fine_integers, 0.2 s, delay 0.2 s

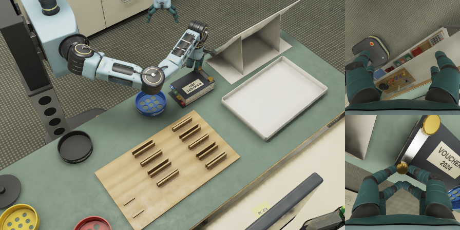R 558 -289 78, 0 0 -100, -77 -64 0, 18, tips 18 -18 131, 19 17 130, -19 6 126, -19 -6 126. L 570 49 106, 0 1 -100, 88 -48 -1, 112, tips 19 72 127, 19 -72 127, -19 -72 127, -19 73 127. Base. Camera -91 -1235 1297, 28 51 -81, 87 -49 0
55778,-28935,7836,28411,-13384,45,1849,1830,-1751,13059,1857,1718,13035,-1857,595,12641,-1857,-558,12648,57017,4906,10621,-26982,-15925,-58,11170,1887,7207,12697,1857,-7244,12738,-1857,-7230,12731,-1857,7253,12702,0,0,0

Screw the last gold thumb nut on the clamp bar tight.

55155,-29677,7862,30951,-5437,21,2350,1841,-2100,13084,1857,2065,13054,-1857,934,12659,-1857,-895,12666,56972,4924,10647,-26987,-15925,-63,11170,1889,7299,12670,1857,-7268,12689,-1857,-7249,12699,-1857,7251,12672,-1,0,2
